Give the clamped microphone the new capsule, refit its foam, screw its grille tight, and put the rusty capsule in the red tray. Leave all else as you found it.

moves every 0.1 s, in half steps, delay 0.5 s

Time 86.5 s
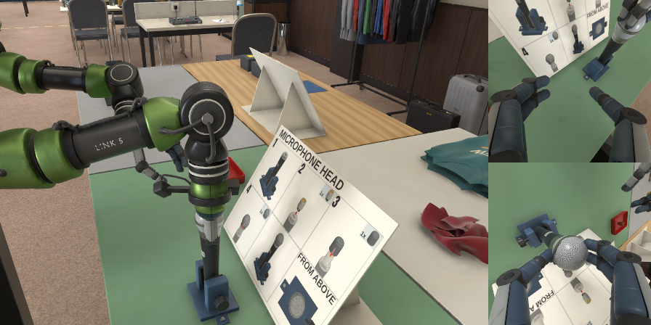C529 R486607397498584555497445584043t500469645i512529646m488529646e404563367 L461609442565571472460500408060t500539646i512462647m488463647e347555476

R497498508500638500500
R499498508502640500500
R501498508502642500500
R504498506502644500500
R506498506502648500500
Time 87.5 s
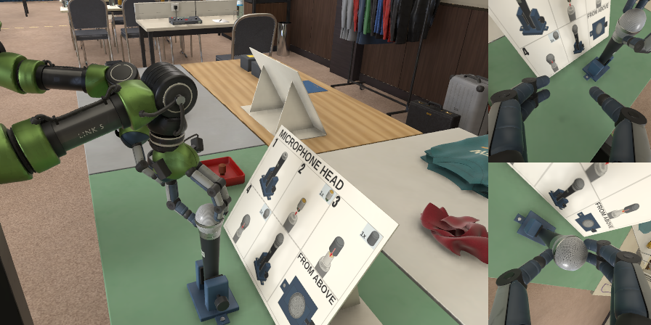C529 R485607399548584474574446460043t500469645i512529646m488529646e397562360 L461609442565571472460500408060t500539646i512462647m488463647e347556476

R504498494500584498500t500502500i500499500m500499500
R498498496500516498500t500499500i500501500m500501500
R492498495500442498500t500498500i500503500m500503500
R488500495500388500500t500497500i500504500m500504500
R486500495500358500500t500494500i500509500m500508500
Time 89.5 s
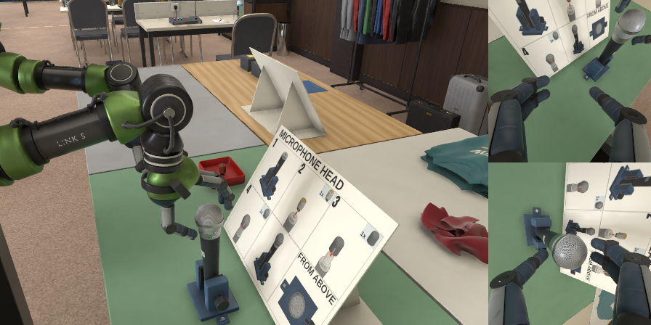C529 R485607397542584535565445553064t500458645i512540646m488539646e391561362 L461609442565571472460500408060t500539646i512462647m488463647e347556476

R508498503500348500500
R506498504498348500500
R506498506500348500500
R503498508500352498500t500503500i500498500m500498500
R502498506500388498500t500511500i500489500m500489500
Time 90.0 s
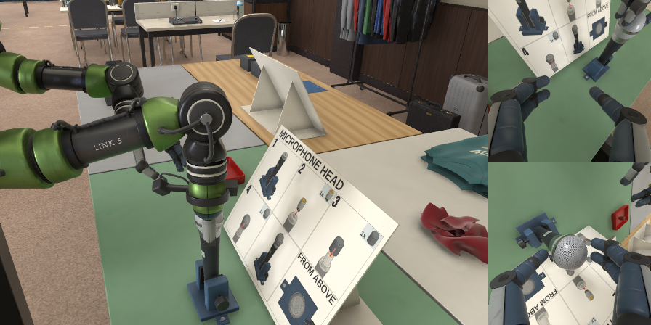C529 R486607397489584554484445582064t500458645i512540646m488539646e403563367 L461609442565571472460500408060t500539646i512462647m488463647e347556476

R500500504500436498500t500512500i500488500m500488500
Rt500508500i500493500m500493500
Rt500506499i500496499m500497499
R496498498t500515496i500491498m500490498
Rt500526491i500482495m500481495
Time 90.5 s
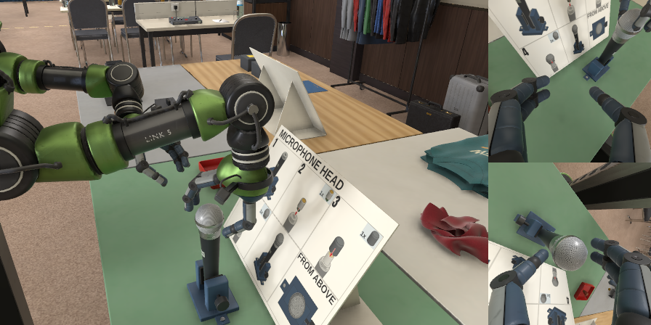C529 R487607398447584514419445522062t500460645i512539646m488539646e419563370 L461609442565571472460500408060t500539646i512462647m488463647e347556476

Rt500528490i500480494m500479494
Rt500529490i500479494m500477494
hold
hold
R496498496500550500500
R495498492500600500500
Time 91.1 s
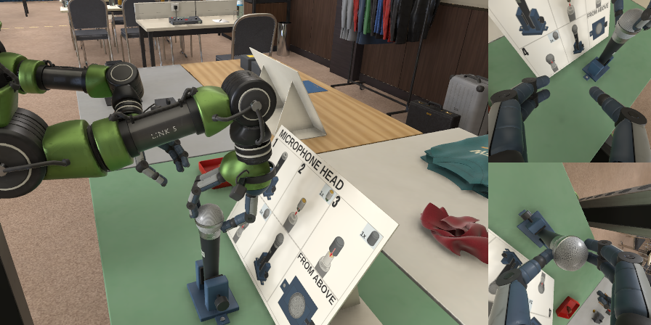C529 R487607398446584505416446507044t500468645i512529646m488530646e420563371 L461609442565571472460500408060t500539646i512462647m488463647e347556476

R491498489500640500500
R489498489500650500500
R489498493500652500500
R486498495500652502500
R486498497500652502500
R488498499500650502500
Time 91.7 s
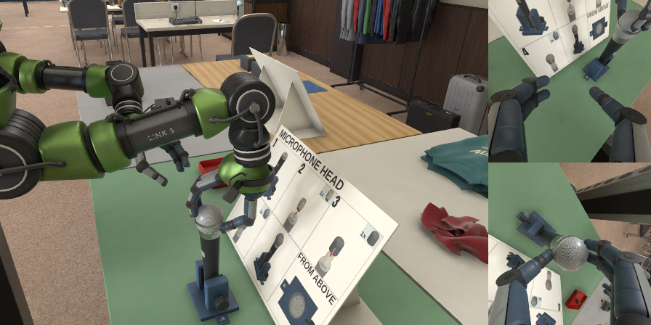C529 R487607398448584517420446526043t500469644i512529646m488530646e419563370 L461609442565571472460500408060t500539646i512462647m488463647e347555476

R488498503500648502500
R490498503500646500500
R492498505500644500500
R493498508500640500500
R495498508502638502500
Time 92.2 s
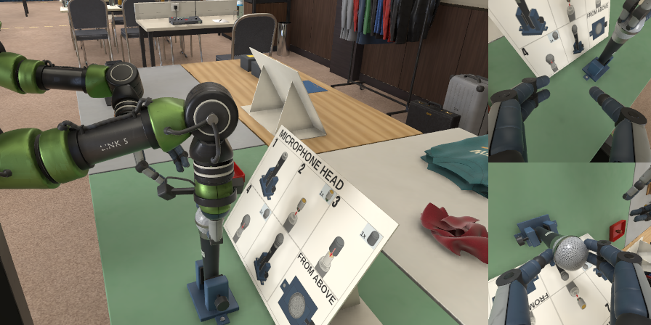C529 R486607397493584554488445583043t500469644i512529646m488530646e403563367 L461609442565571472460500408060t500539646i512462647m488463647e347556476

R497498508502638500500
R499498508502640500500
R501498508502642500500
R504498506502644500500
R506498506502648500500
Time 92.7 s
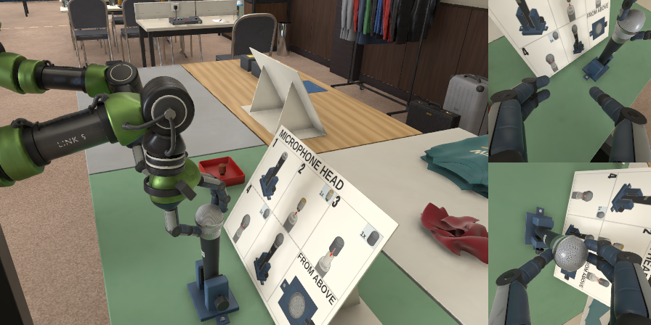C529 R485607398544584532567445550043t500469644i512529646m488529646e391561361 L461609442565571472460500408060t500539646i512462647m488463647e347556476

R508498505502650500500
R510498503500652500500
R510498499500652500500
R510500497500652498500
R508500497500630498500t500516496i500489498m500488497
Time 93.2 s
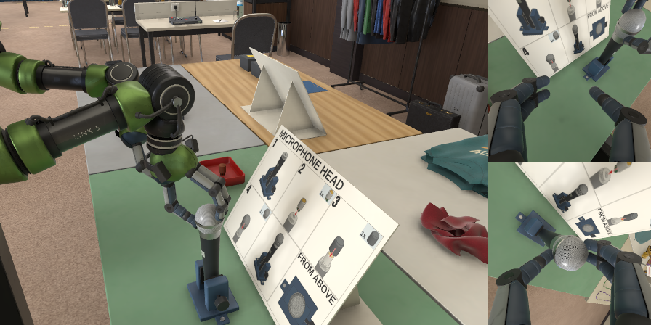C529 R485607399550584479577445468043t500469644i512529646m488529646e397562360 L461609442565571472460500408060t500539646i512462647m488463647e347556476

R504498494500584498500t500502500i500499500m500499500
R498498496500518498500t500499500i500501500m500501500
R492500495500444498500t500498500i500503500m500502500
R488500495500388498500t500497500i500504500m500504500
R486500495500358500500t500494500i500508500m500509500
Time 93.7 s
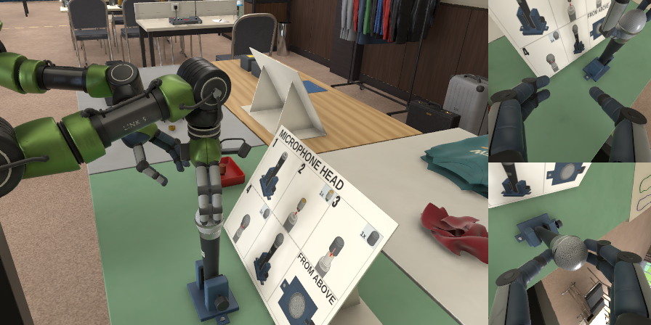C529 R486608399503584445506445416043t500469644i512529646m488529646e412563369 L461609442565571472460500408060t500539646i512462647m488463647e347556476

R489500493500348500500t500492500i500508500
R491500493500346500500
R491500491500348500500t500498501i500504500m500503500
R493500491500352500500
R495500492500354500500
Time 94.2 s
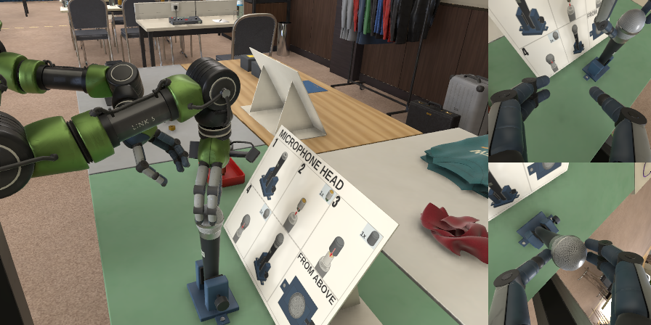C529 R486607399500584446500446416049t500465645i512531646m488531646e413563369 L461609442565571472460500408060t500539646i512462647m488463647e347555476

R499500492500358500500
R501498492500360500500
R501498492498362500500
R503500492498362500500
R504500494498360500500
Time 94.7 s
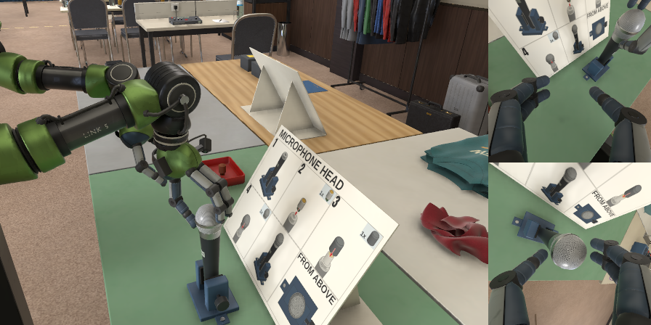C529 R485607398549584476575446463064t500458645i512539646m488539646e397562360 L461609442565571472460500408060t500539646i512462647m488463647e347556476

R506500494498358500500
R506500496500354500500
R506500496498350500500
R508500499500348500500
R508498501498348498500
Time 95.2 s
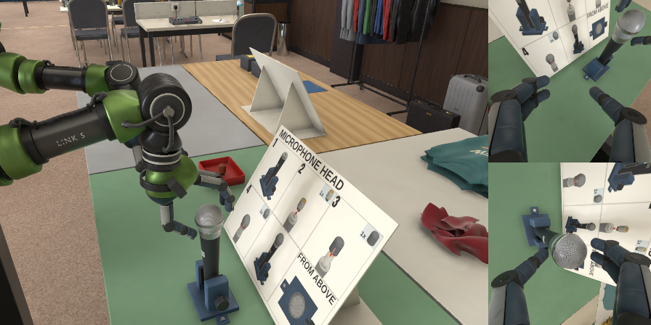C529 R485607397546584530570445546063t500459646i512540646m488539646e391561362 L461609442565571472460500408060t500539646i512462647m488463647e347556476

R508498503500348500500
R506498504498348498500
R506498506500348500500
R503500508500352498500t500502500i500498500m500498500
R502498506500388500500t500511500i500489500m500489500
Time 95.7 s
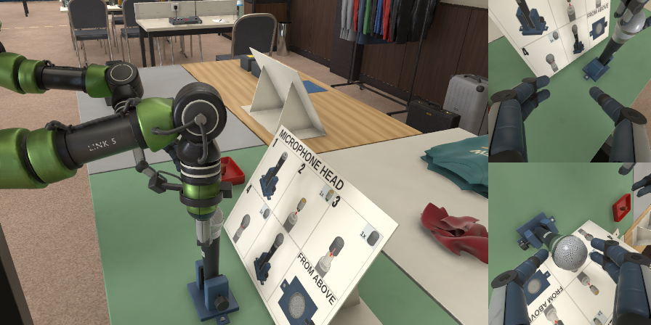C529 R486608397495584555493445583063t500459646i512540646m488539646e403563367 L461609442565571472460500408060t500539646i512462647m488463647e347556476

R500498504500438498500t500512500i500488500m500488500
R498498500t500508500i500493500m500493500
Rt500506498i500496499m500496499
Rt500516495i500490498m500490497
R498500498500500500500t500526491i500482496m500481495
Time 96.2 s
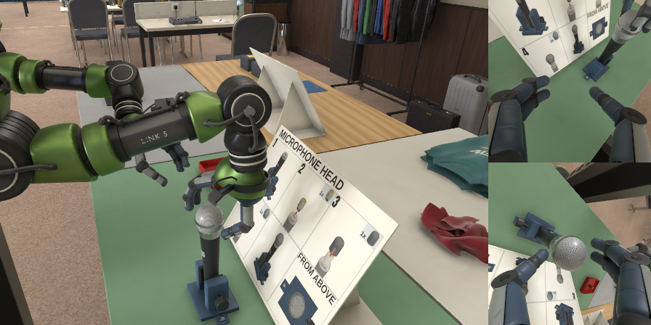C529 R486608398449584520422445530063t500459646i512540646m488539646e419563370 L461609442565571472460500408060t500539646i512462647m488463647e347556476

R498498500t500528490i500481495m500479494
Rt500529489i500479494m500477493
Rt500529490m500477494
hold
hold
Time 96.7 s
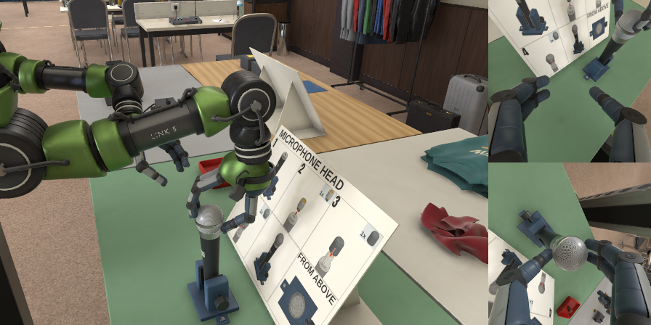C529 R487608398446584505416446508045t500467645i512530646m488531646e420563371 L461609442565571472460500408060t500539646i512462647m488463647e347556476

hold
R496498496500546500500
R495498492500592500500
R493498489500628500500
R491498491500638500500
R489498493500638500500
R488498495498640500500
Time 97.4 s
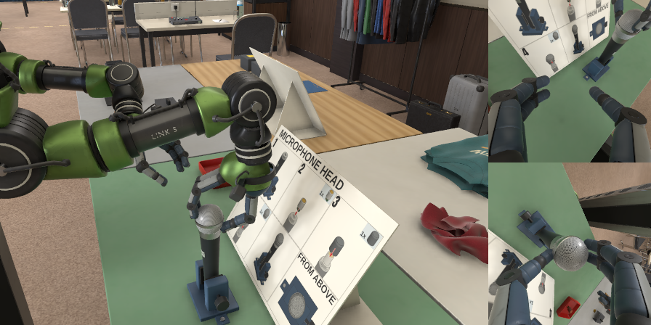C529 R487608398446584505417445508043t500469644i512529646m488530646e420563371 L461609442565571472460500408060t500539646i512462647m488463647e347556476

R488498497498640500500
R488498499498640500500
R488498501500640500500
R490498503500640500500
R490498503500640500500
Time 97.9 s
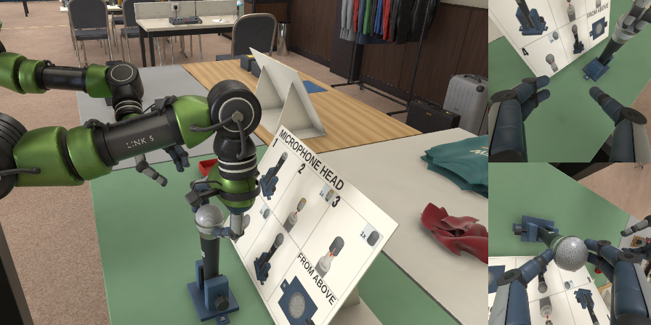C529 R486608397467584544449445566043t500469644i512529646m488530646e412563368 L461609442565571472460500408060t500539646i512462647m488463647e347555476

R492498505500640502500
R493498508502640500500
R495498508502640500500
R497498508502640500500
R499498508502640500500
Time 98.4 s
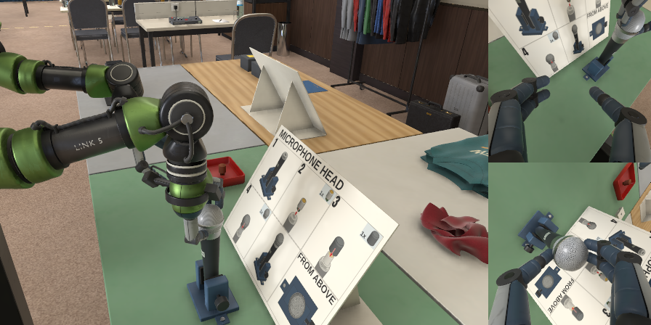C529 R485608397521584550531446578043t500469644i512529646m488530646e396562365 L461609442565571472460500408060t500539646i512462647m488463647e347556476

R501498508502640500500
R504498506502640500500
R506498504502640500500
R506498504502636500500
R506498502500616500500
